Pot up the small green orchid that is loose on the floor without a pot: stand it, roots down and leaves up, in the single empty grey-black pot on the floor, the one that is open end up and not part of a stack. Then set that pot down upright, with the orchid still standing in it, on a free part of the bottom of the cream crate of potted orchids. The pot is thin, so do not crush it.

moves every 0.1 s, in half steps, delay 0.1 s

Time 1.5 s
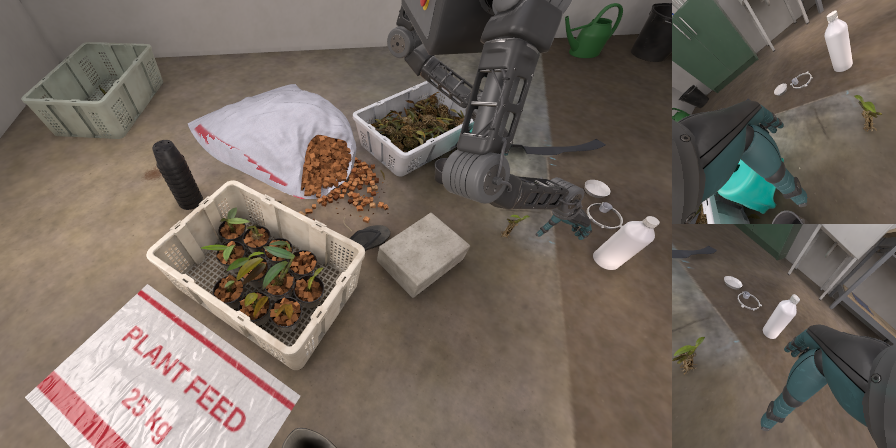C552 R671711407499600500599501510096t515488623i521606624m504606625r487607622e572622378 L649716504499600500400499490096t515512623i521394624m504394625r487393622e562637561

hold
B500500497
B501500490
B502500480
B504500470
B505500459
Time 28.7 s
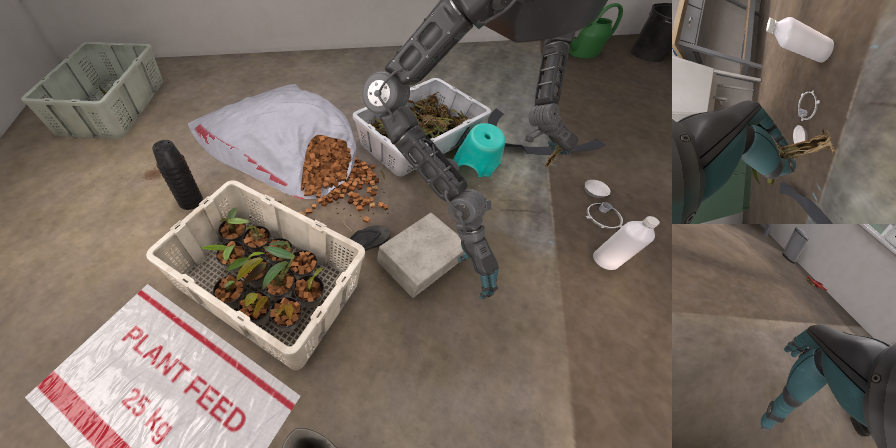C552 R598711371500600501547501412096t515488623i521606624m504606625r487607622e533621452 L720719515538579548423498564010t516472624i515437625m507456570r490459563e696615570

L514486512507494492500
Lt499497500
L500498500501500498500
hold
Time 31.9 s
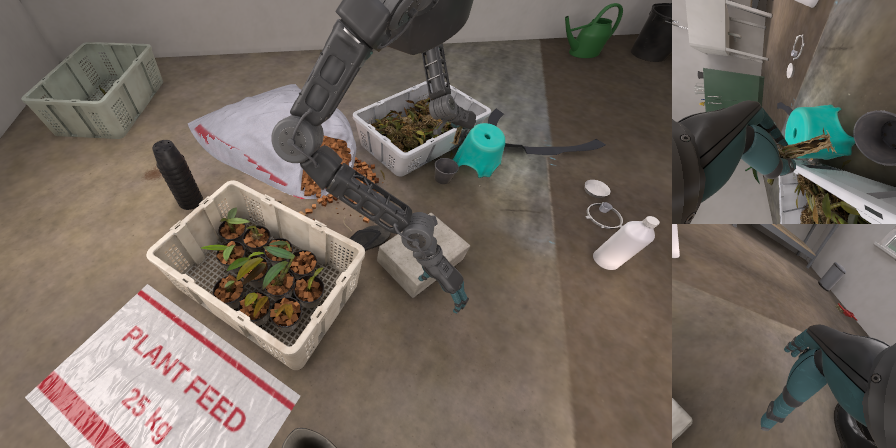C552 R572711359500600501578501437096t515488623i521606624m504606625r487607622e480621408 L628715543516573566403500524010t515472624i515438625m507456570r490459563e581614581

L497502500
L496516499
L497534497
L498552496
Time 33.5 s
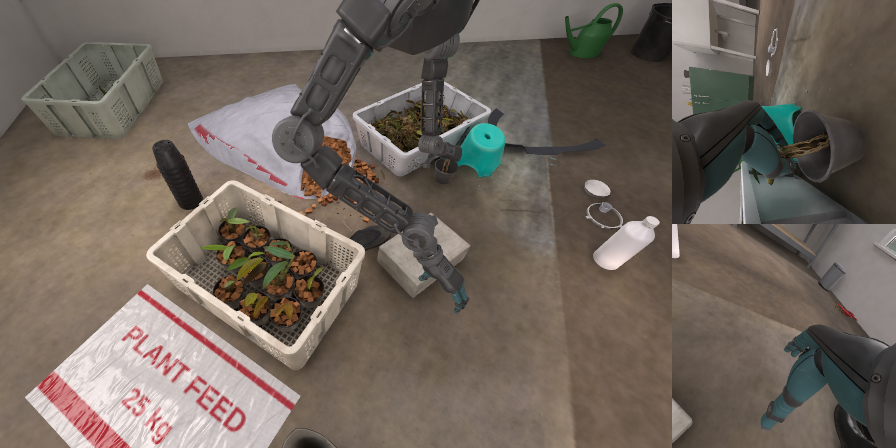C552 R572711359500600501578501437096t515488623i521606624m504606625r487607622e480621408 L626756542516573566403500524010t515472624i515438625m507456570r490459563e590635548

L499524502500500500500
L499522502
L498520499i500502500
Lt500499500i500501500
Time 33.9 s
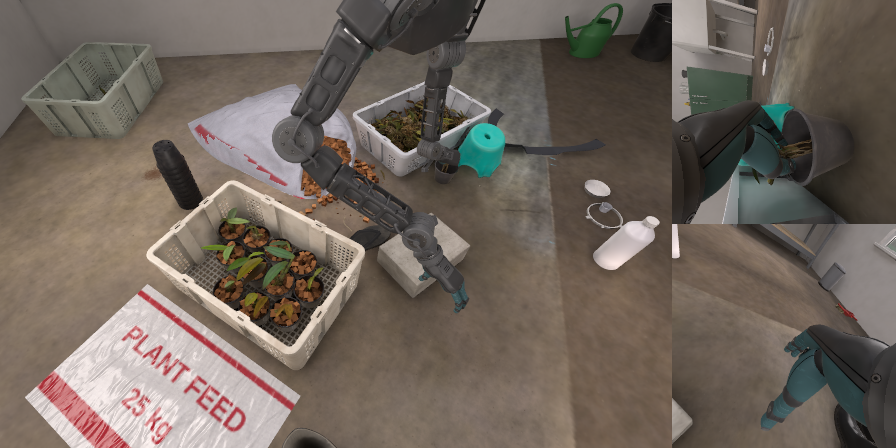C552 R572711359500600501578501437096t515488623i521606624m504606625r487607622e480621408 L626761542517573566403500524010t515472624i515438625m507456570r490459563e593637538

Lt500501500i500499500
Lt500504500i500497500
Lt500506500i500495500
Lt500510500i500488500m500500502r500500502
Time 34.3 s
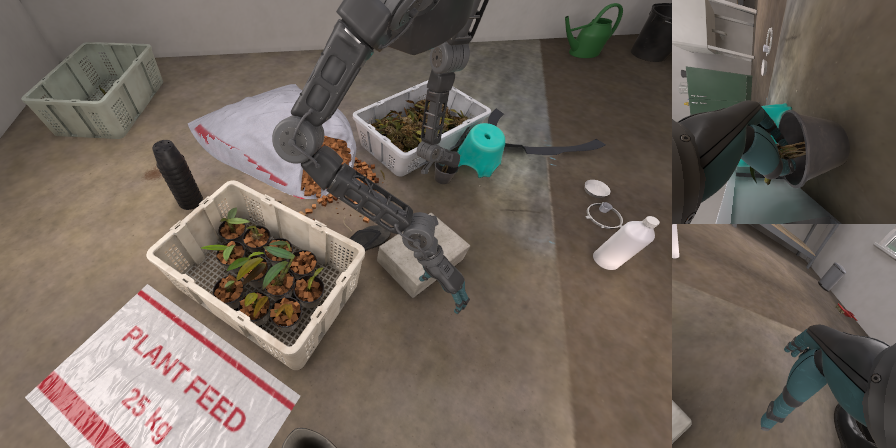C552 R572711359500600501578501437096t515488623i521606624m504606625r487607622e480621408 L626763542516573566403500524012t515473624i515436625m507456570r490459563e595638534

Lt500507500i500490500
Lm500500502r500500503
Lt500501500m500500502
Lm500500502
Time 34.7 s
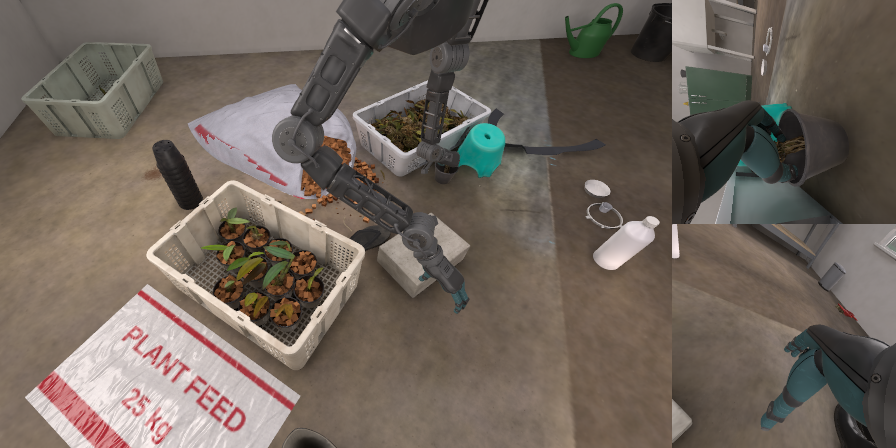C552 R572711359500600501578501437096t515488623i521606624m504606625r487607622e480621408 L626763542516573566403500524026t515482624i515425625m507456572r490459565e595638534

Lt500501500i500499500
L498490493
L497480482t500502500i500498500
L494472476
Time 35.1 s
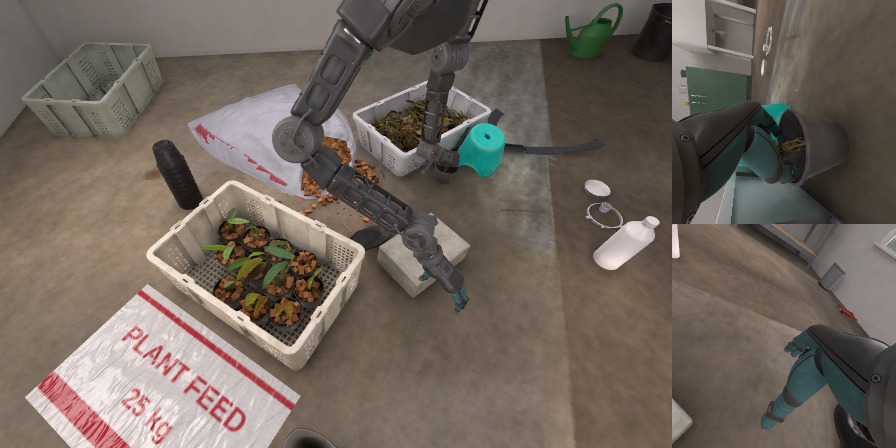C552 R572711359500600501578501437096t515488623i521606624m504606625r487607622e480621408 L626762541516573566403500524027t515482624i515424625m507456574r490459566e594638536

L493470475t500502500i500498500
L491468476e483490541
L494468479499504502500t500502500i500498500e486488541
L496474486496510505500e489486546
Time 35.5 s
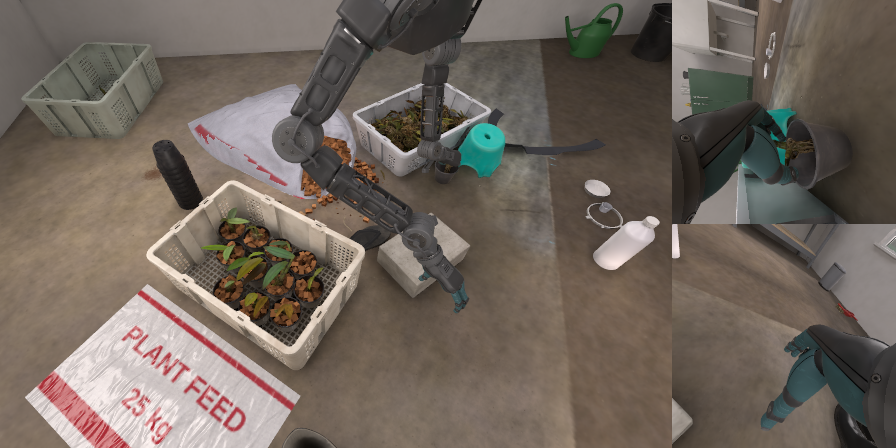C552 R572711359500600501578501437096t515488623i521606624m504606625r487607622e480621408 L624756536516573566403500524030t515484624i515422625m507456574r490459566e589636544

L498480496495518509500t500502500i500498500
L497482500492526512500
L499480502491532513500t500502500i500498500
L499478502490534515500
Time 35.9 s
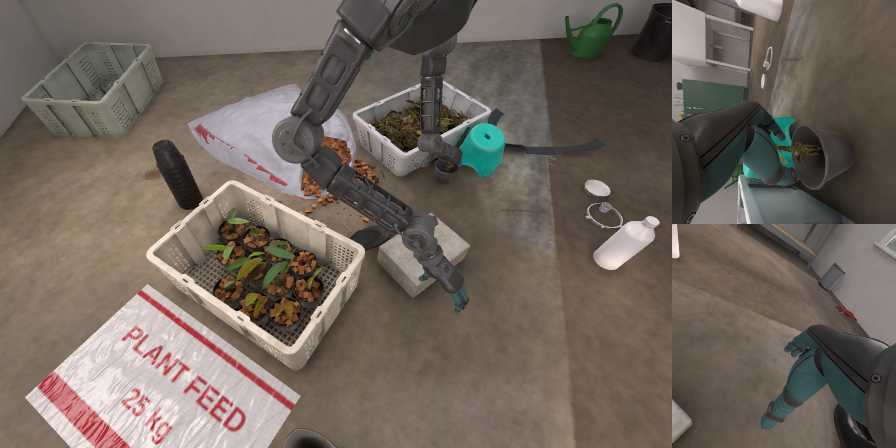C552 R572711359500600501578501437096t515488623i521606624m504606625r487607622e480621408 L624752534519576562406495535033t515486624i515420625m507456574r490459566e588632555

L502476501490534515500t500502500i500498500
L502476501491532516500
L500476503491532516500t501502500i500498500
L500478503490532515500
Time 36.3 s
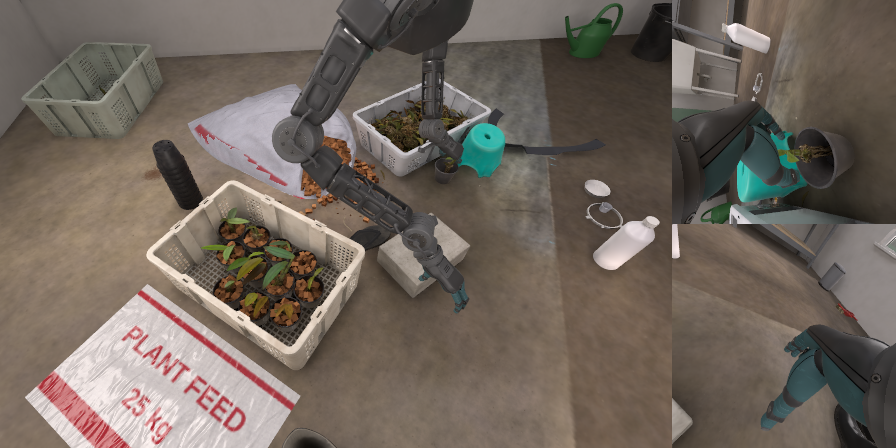C552 R572711359500600501578501437096t515488623i521606624m504606625r487607622e480621408 L624747534524582551418489556036t515488624i515418625m507456574r490459566e590626569

L499480504490534515500t500502500i500498500
L499482504490534515500t500502500
L500484506491532516500t500502500i500498500
L502488504491532516500
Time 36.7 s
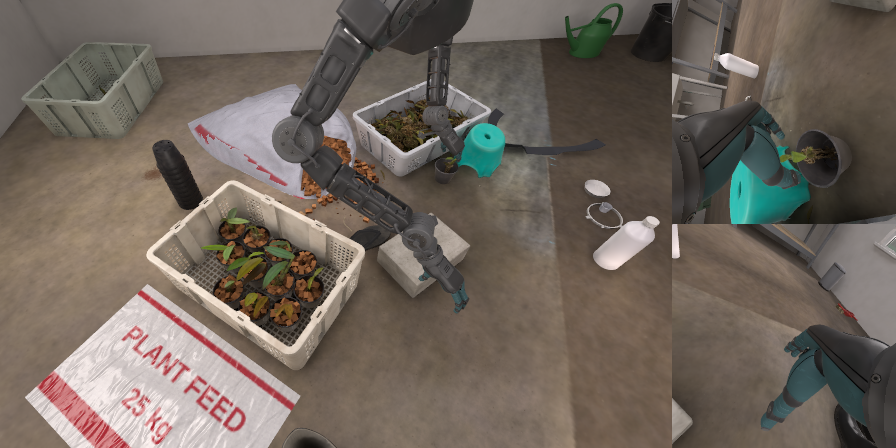C552 R572711359500600501578501437096t515488623i521606624m504606625r487607622e480621408 L624743534526588540435485574038t515490624i515417625m507456574r490459566e597618580

L502492504491532516500t500502500i500498500
L502494504490534515500
L502494504490532515500
L500496506490532515500i500499500
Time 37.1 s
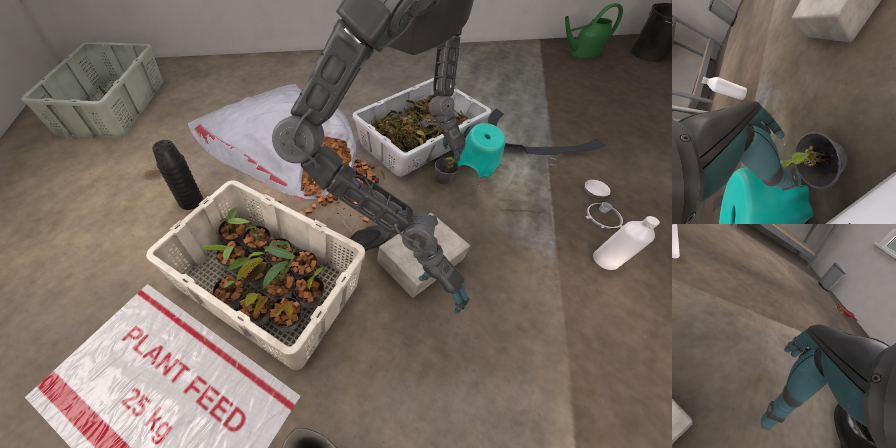C552 R572711359500600501578501437096t515488623i521606624m504606625r487607622e480621408 L624742535523593528455485588041t515492625i515415625m507456574r490459566e606613586

L500496506491532516500t500502500i500499500
L502498507491534516500e547482507
L502498504490534515500i500498500
L502500504490532515500
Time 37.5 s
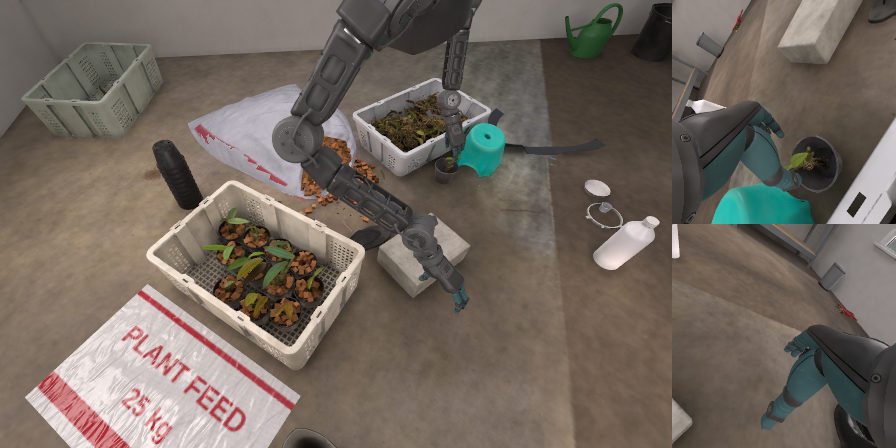C552 R572711359500600501578501437096t515488623i521606624m504606625r487607622e480621408 L623741536518597517478487597043t515493625i515414625m507456574r490459566e614609589

L499500504491532516500t500501500
L500500506490532518500i500499500
L502500507490532518500t500502500i500499500
L502498507491532516500
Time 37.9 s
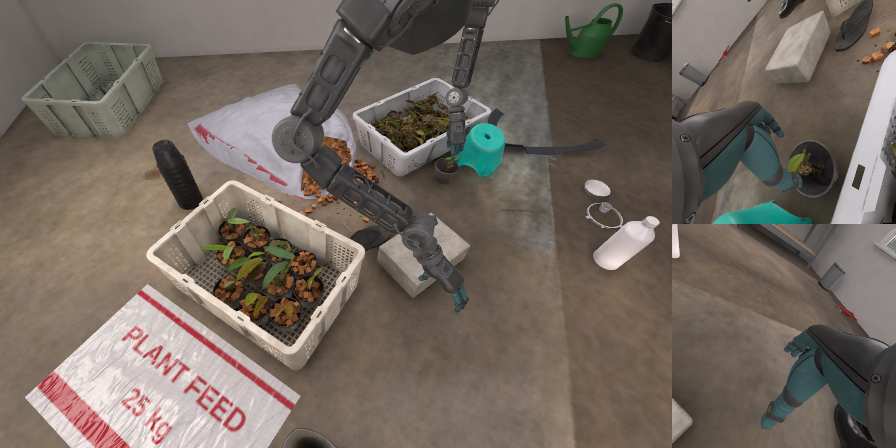C552 R572711359500600501578501437096t515488623i521606624m504606625r487607622e480621408 L623741537511599507502492600045t515494625i515412625m507456574r490459566e630607586

L499498507492528515500
L496500505494522513500
L496500505496514510500
hold
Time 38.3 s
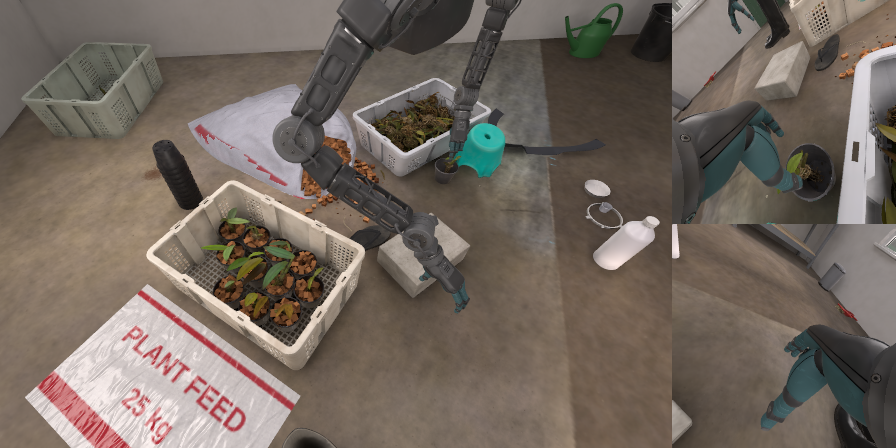C552 R572711359500600501578501437096t515488623i521606624m504606625r487607622e481621408 L624741538502600501521499598047t515495625i515411625m507456574r490459566e643606579

hold
hold
Li500499500
Lt500505500i500493499m499499505r500500501
Lt500518497i502479494m498490522r499499516
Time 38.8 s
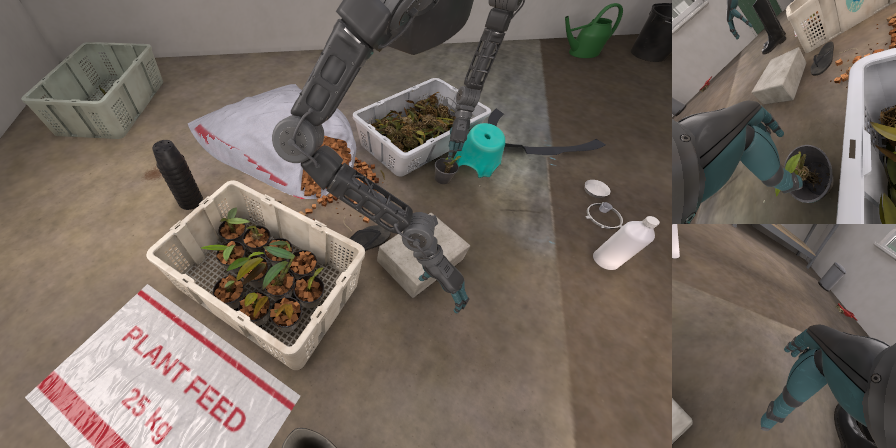C552 R572711359500600501578501437096t515488623i521606624m504606625r487607622e480621408 L623741538500600500524500597047t515496625i515411625m507456574r490459566e645606577

Lt499531490i504471489m497455540r498475542
L500500500500502500500t498533485i506467483m498423531r497439547
Lt499525484i504477486m498423511r498412522
Lt500512490m501451494
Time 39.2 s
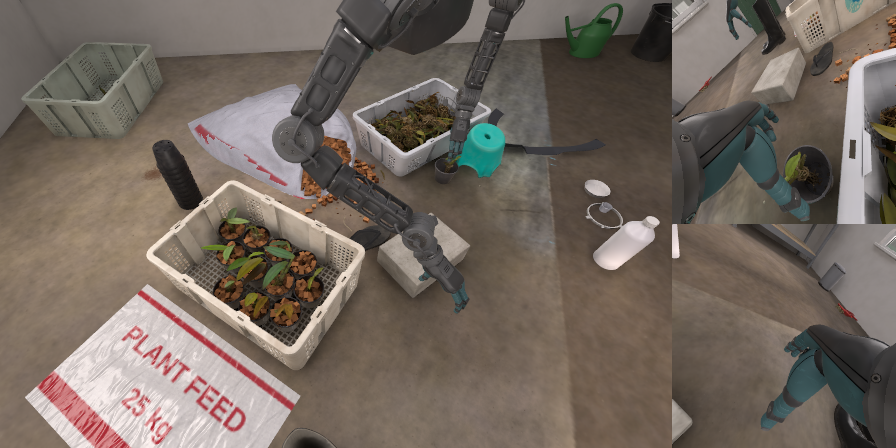C552 R572711359500600501578501437096t515488623i521606624m504606625r487607622e480621408 L623741538500600500525500597096t514528614i520378612m503402617r488424614e645606577

Lt501505495i501496497
Lt501501498r501490493
L500502500t501496503i500506505m501506505r501506505
L502512501t500488509i500512510m500512510r500511509
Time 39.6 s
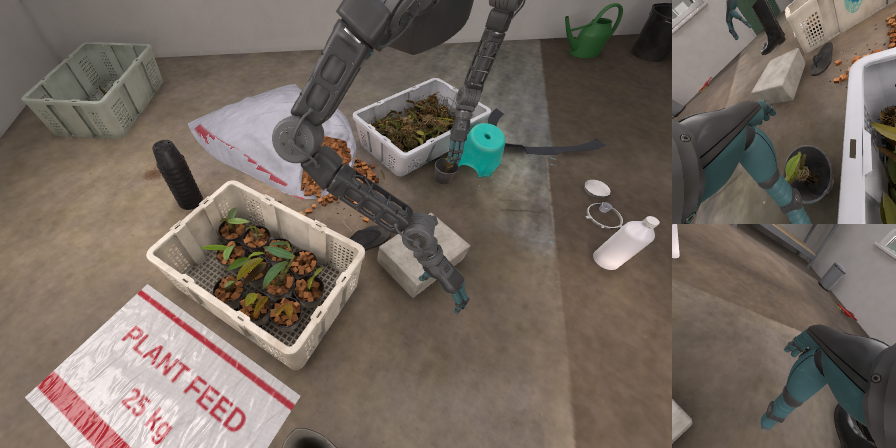C552 R572711359500600501578501437096t515488623i521606624m504606625r487607622e480621408 L623741538500600500525500597096t515536607i521370607m504370609r487370605e645606577

L502524501t500489509i500512510m500512510r500511509
L503532503t500491507i500505504m500505504r500505504
L502536501t500495504i500503502m500502501r500504503
L503538503t500502499i500502501m500502500
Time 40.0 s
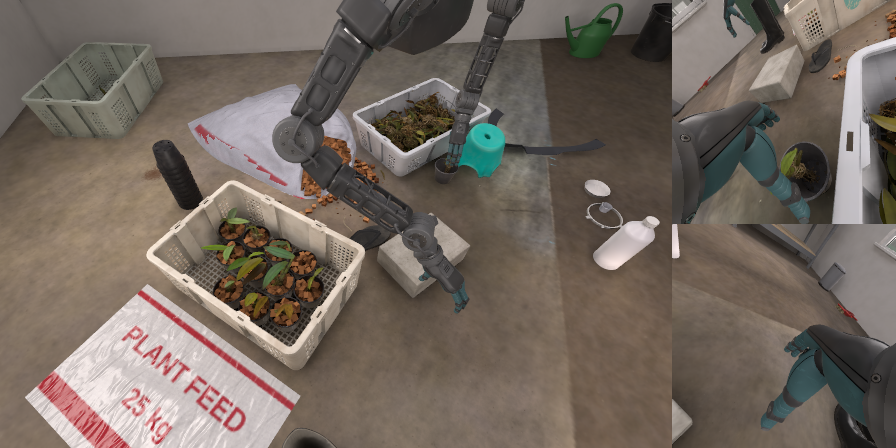C552 R572711359500600501578501437096t515488623i521606624m504606625r487607622e480621408 L624746539500600500525500597096t515524616i521382616m504381618r488381614e644609575

L503538503500498500500t500506496i500504503m500504503r500503502
L505536504t500501498
L503536503t500497502i500504503m500504503r500502501
L502534504m500502501r500502501
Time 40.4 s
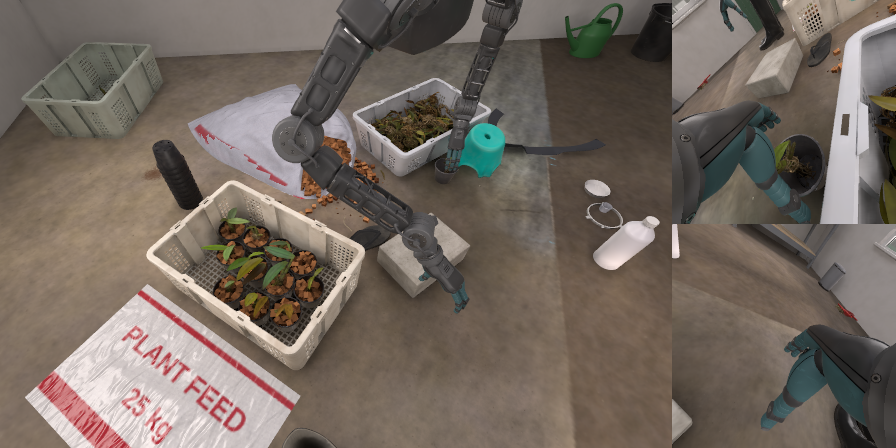C552 R572711359500600501578501437096t515488623i521606624m504606625r487607622e480621408 L624753539500600500524500597096t515526615i521385619m504385621r488384616e640616569

L502534501t500496503i500504502m500504502r500504502
L502532501t500495502r500503502
L500530500t500495502i500504502m500504502r500504503
L499526502t500496502
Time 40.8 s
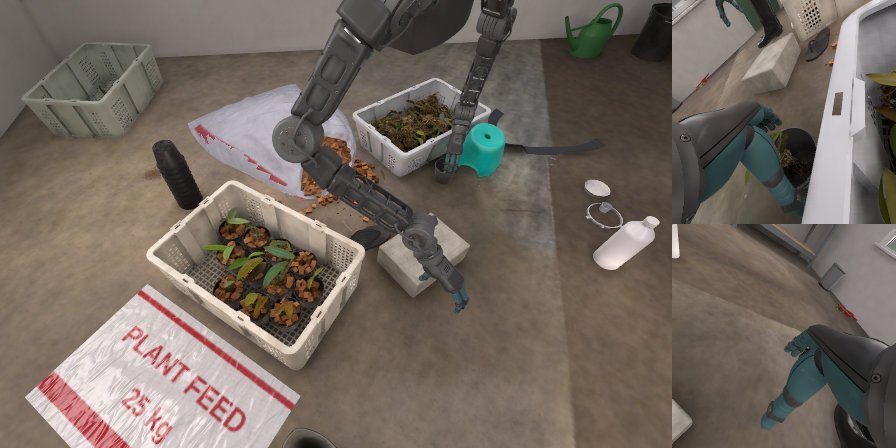C552 R572711359500600501578501437096t515488623i521606624m504606625r487607622e480621408 L625760539500600500524500597096t515520619i521389621m504389623r488388619e636622563

L500522500r500502501
L500514500t500499500
Lt500496501i500503501m500502501
Lt500499500i500501500m500499500
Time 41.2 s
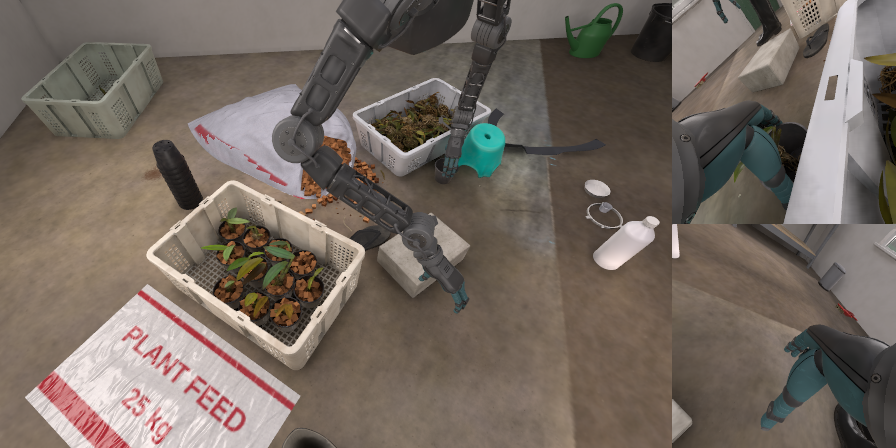C552 R572711359500600501578501437096t515488623i521606624m504606625r487607622e480621408 L625764539500600500524500597096t515517620i521391623m504391623r488390620e632627558

Lt500497502i500502501m500501500r500505502
Li500503502m500504502
Lt500498502i500503502m500505502
Lt500497502i500504502r500505500
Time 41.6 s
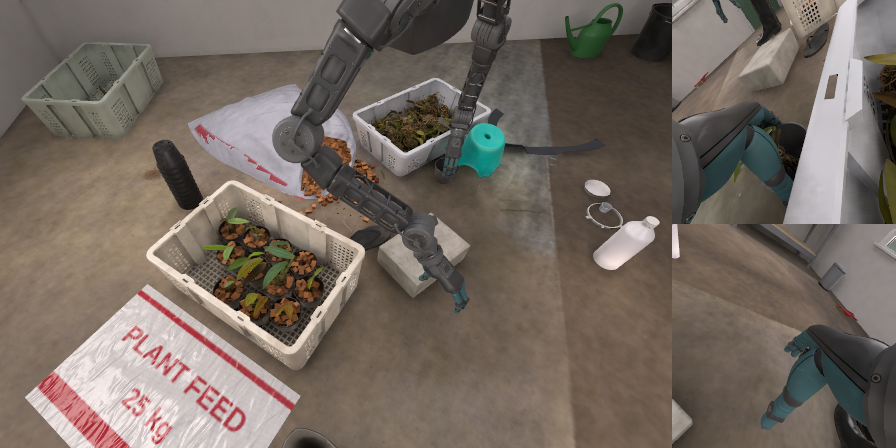C552 R572711359500600501578501437096t515488623i521606624m504606625r487607622e480621408 L625764539500600500524500597096t515514622i521394624m504393625r488395622e632627557

Lt500496502i500504501m500505500
Lt500495502i500504501r500504500
Lt500499500i500501500m500504500r500505500
Lm500501500r500505500
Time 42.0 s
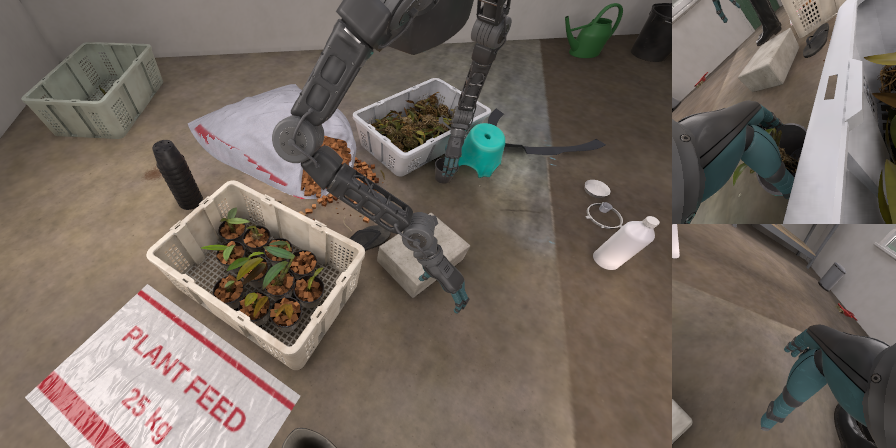C552 R572711359500600501578501437096t515488623i521606624m504606625r487607622e480621408 L625764540500600500524500597096t515512623i521397625m504398625r488399622e632627558

Lt500495502i500504501
Lt500492502
Lt500491503i500506501m500503500r500502500
hold
hold
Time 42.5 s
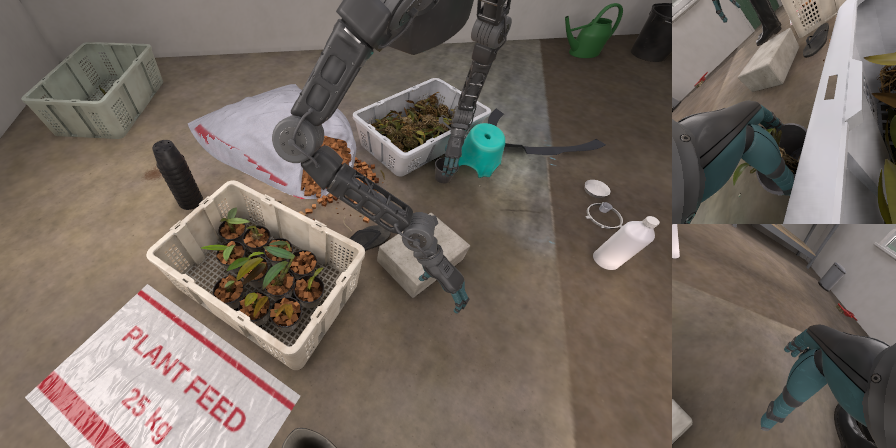C552 R572711359500600501578501437096t515488623i521606624m504606625r487607622e480621408 L625764540500600500524500597096t515512623i521399625m504399625r488404621e632627558

L498486499
L498468499t500494502i500503501
L503440503500498500500
L503420500500496500500e552424575
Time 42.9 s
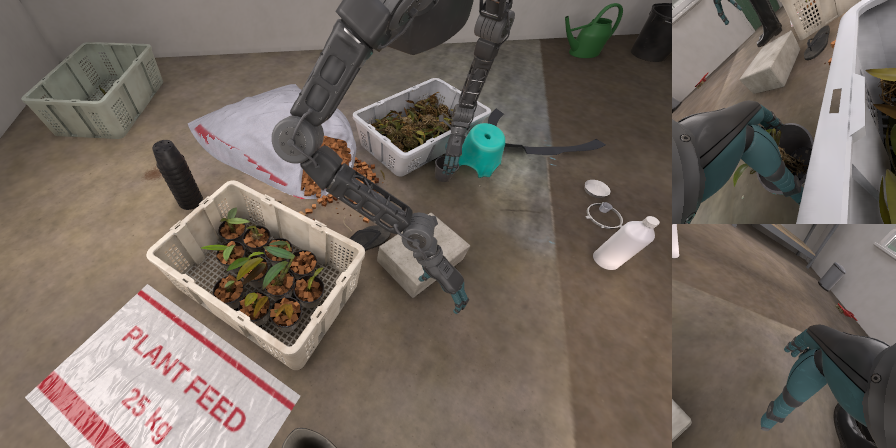C552 R572711359500600501578501437096t515488623i521606624m504606625r487607622e480621408 L624760539500600500524500597096t515510624i521400625m504399625r488404621e635624561

L502408483500492500500e546420572
L497410458500490500500
L495414437497484500500
L494422431497480500500
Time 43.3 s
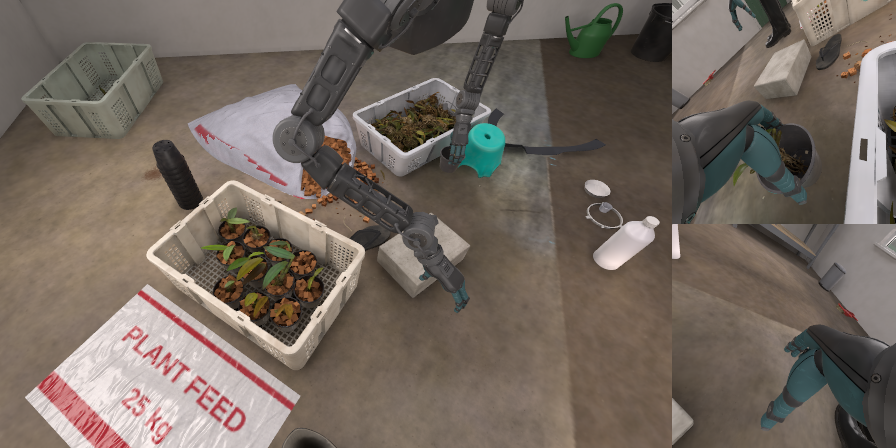C552 R572711359500600501578501437096t515488623i521606624m504606625r487607622e480621408 L625742535501600501518499598095t515510624i521400625m504400625r488405621e643609576

L495434439499482502500
L497448452500486500500e471480536
L499456456500488500500
L497462455498488499500
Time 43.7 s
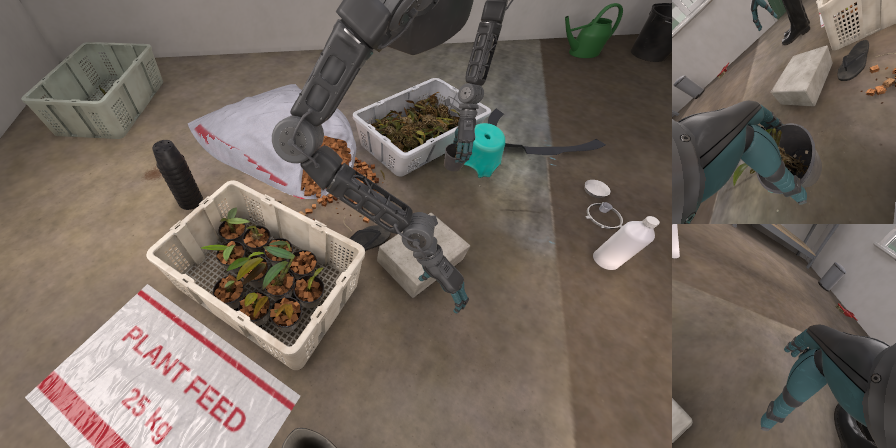C552 R572711359500600501578501437096t515488623i521606624m504606625r487607622e480621408 L624730523500600501506499600095t515510624i521400625m504400625r488405621e639601585

L496466459497490500500
L498470472498492499500
L503472479500494497500t499496501r500502500
L506474481501492498500e423506509
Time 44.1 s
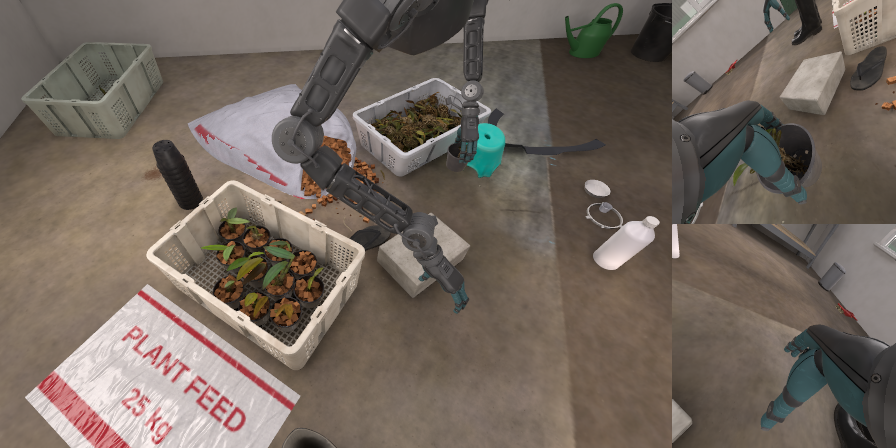C552 R572711359500600501578501437096t515488623i521606624m504606625r487607622e480621408 L623723516500600500500500600095t515510624i521400625m504400625r488405621e620603592

L507468471500492500500e432508501
L503452452498488499500e402514493
L499438438498484499500
L494434434500480500500
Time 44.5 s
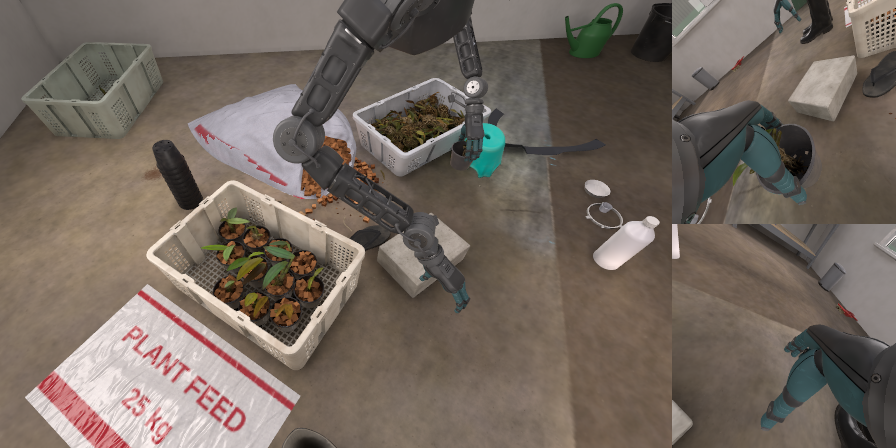C552 R573711359500600501578500437096t515488623i521606624m504606625r487607622e480621408 L624715508500600500493500600095t515510624i521400626m504400625r488405621e603605593

L496438438501482498500
L501452453501486498500
L504468471
L505486488500496500500
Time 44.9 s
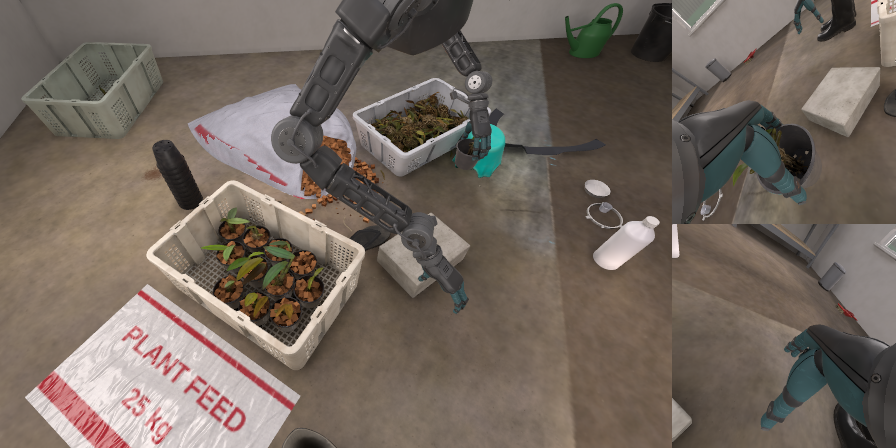C552 R572711359500600501578501437096t515488623i521606624m504606625r487607622e480621408 L623704497500600500482500598095t515510624i521400626m504400625r488405621e582608587

hold
hold
hold
L498500499
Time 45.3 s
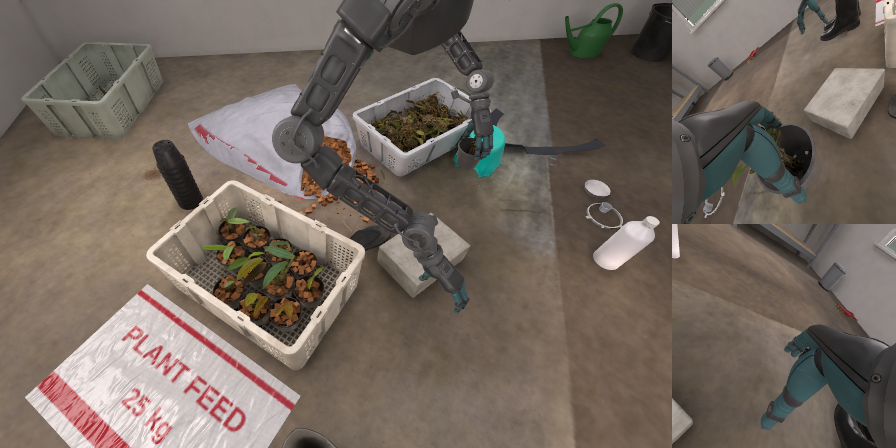C552 R572711359500600501578501437096t515488623i521606624m504606625r487607622e480622408 L623703497500600500481500598095t515510624i521400626m504400625r488405621e580609585

hold
hold
B499499497
B498498492
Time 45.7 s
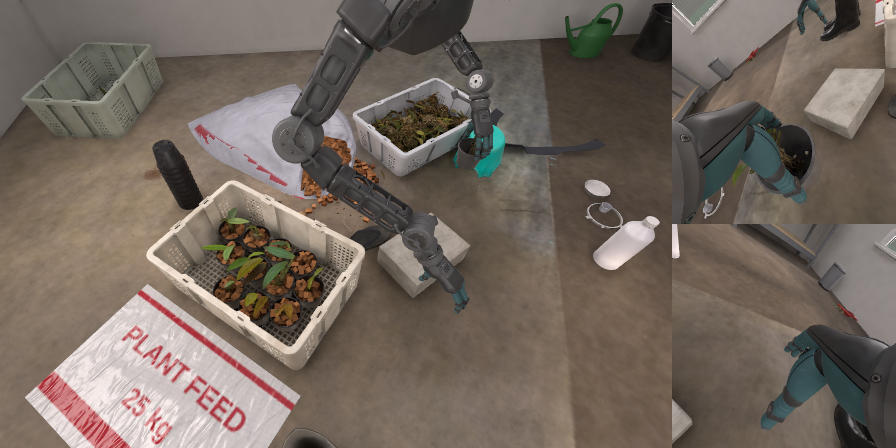C552 R572711359500600501578501437096t515488623i521606624m504606625r487607622e480622408 L623703496500600500481500598095t515510624i521400626m504400625r488405621e580609585

B496496485
B495495479
B493493473
B492491468
